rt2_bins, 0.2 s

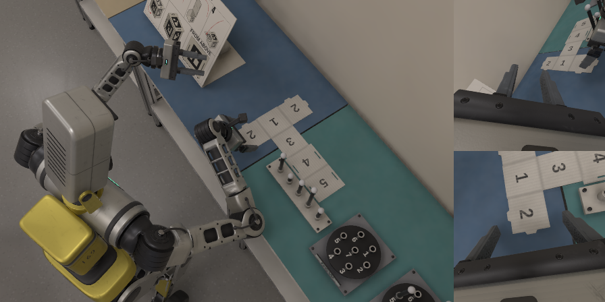R 519 -145 912, 59 -19 -79, -30 -95 0, 109. L 563 54 1074, 53 -83 -17, -56 -19 -81, 40. Camera -45 -550 2265, 32 27 -91, 62 -79 -2

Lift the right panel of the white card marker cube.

0 131 128 121 128 128 127 8 128 128 128 128 128 128 163
